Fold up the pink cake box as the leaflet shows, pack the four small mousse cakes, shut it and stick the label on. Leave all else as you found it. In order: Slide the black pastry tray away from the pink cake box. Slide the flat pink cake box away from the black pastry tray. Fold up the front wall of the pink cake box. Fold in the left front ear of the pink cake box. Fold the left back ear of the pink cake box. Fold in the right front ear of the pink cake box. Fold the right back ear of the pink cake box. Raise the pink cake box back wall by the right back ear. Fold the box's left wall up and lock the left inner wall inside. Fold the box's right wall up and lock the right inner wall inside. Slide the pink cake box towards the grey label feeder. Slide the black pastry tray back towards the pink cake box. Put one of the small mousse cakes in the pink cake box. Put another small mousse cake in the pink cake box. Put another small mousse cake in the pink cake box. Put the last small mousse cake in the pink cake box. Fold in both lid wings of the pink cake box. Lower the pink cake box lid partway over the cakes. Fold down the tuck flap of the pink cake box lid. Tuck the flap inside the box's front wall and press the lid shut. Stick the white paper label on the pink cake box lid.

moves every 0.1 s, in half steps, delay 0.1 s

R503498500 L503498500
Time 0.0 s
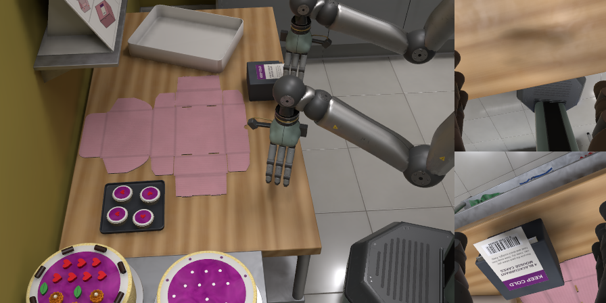C546 R549763587500600501472501404126t500425645i523574647m500574647r477574647e633730567 L530763490501600500527500596126t500576645i523426647m500426647r477426647e607733455

R490500507501494506500
R470500518502486511500
R458500524502482514500
R452502525501480516500
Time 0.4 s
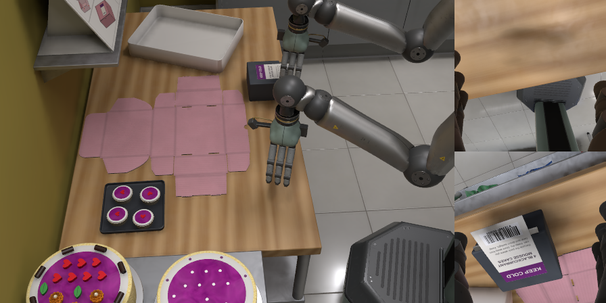C546 R544763589495600501478500402126t500425645i523574647m500574647r477574647e632730568 L530763490501600500527500596126t500576645i523426647m500426647r477426647e607733455

R452502525500480517500
R455500524501480518500
R454500526503480517500
R455502524503480517500
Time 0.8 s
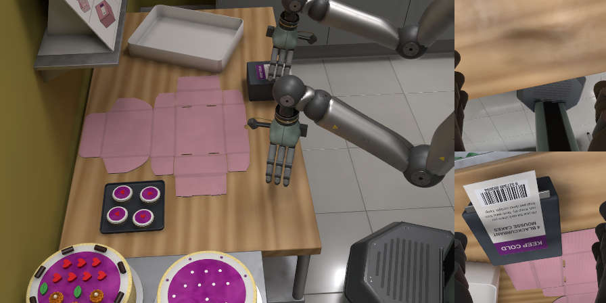C546 R533764595483598501494499400126t500425645i523574647m500574647r477574647e627727569 L530763490501600500527500596126t500576645i523426647m500426647r477426647e607733455

R467500518501486513500
R487500508501494506500
hold
hold
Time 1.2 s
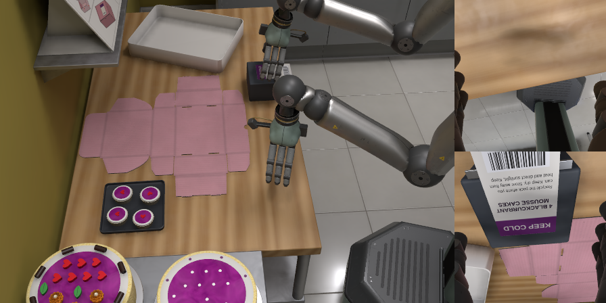C546 R527764599476597500502500400126t500425645i523574647m500574647r477574647e624725571 L530763490501600500527500596126t500576645i523426647m500426647r477426647e607733455

hold
R503498500
hold
R504496501
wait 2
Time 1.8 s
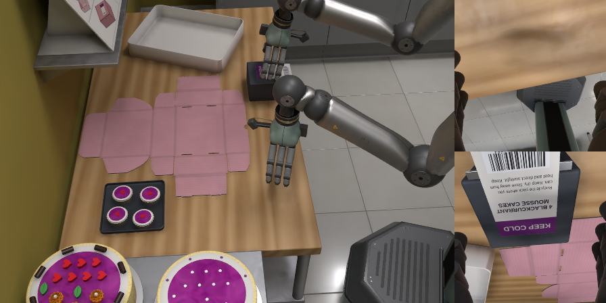C546 R527764599476597500502500400126t500425645i523574647m500574647r477574647e625725571 L530763490501600500527500596126t500576645i523426647m500426647r477426647e607733455

R503500500
R500514500
R500528500
R502534501499498502500
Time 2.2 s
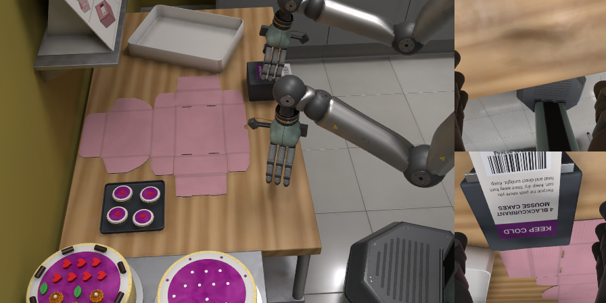C546 R527766599476597500502500400126t500425645i523574647m500574647r477574647e625726571 L530763490501600500527500596126t500576645i523426647m500426647r477426647e607733455

R502534501
R500534500
R500532500
R502520501
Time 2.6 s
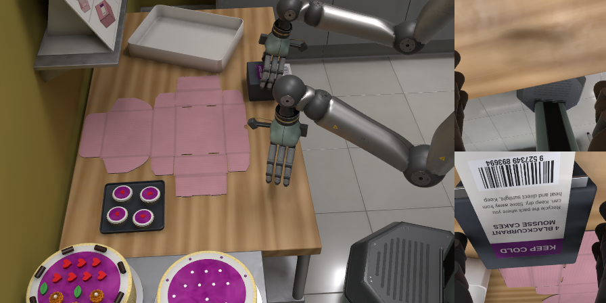C546 R527774599476597499503500400126t500425645i523574647m500574647r477574647e626726573 L530763490501600500527500596126t500576645i523426647m500426647r477426647e607733455

hold
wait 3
Rt500502500i500499500m500499500r500499500
Rt500505500i500495500m500495500r500495500
Rt500508500i500492500m500492500r500492500
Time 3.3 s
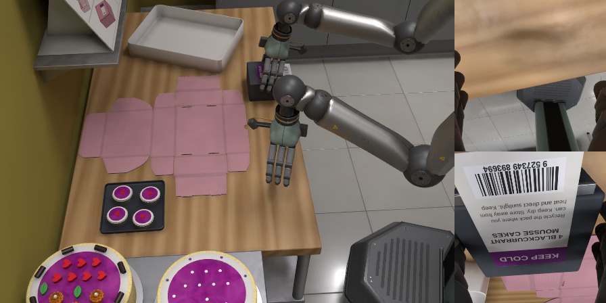C546 R527776599476597499503500400126t500425645i523573647m500573647r477573647e627726573 L530763490501600500527500596126t500576645i523426647m500426647r477426647e607733455

Rt500499500i500490500m500490500r500490500
Ri500490499m500490499r500490499
Ri500490499m500490499r500490499
Rt500507502i500501500m500501500r500501500
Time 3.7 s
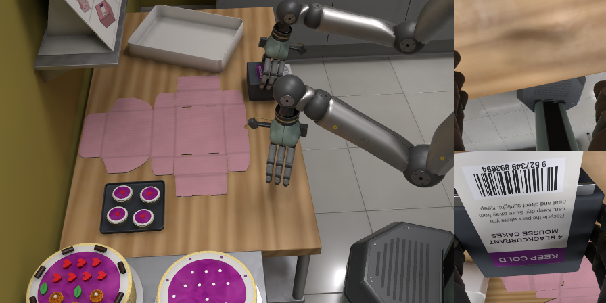C546 R527776599476597499503500400120t500424644i523562646m500562646r477562646e627726573 L530763490501600500527500596126t500576645i523426647m500426647r477426647e607733455

Rt500517504i500501501m500500501r500500501
Rt500525505i500497502m500497502r500497502
Ri500492502m500492502r500491502
Rt500519503i500487502m500487502r500486502
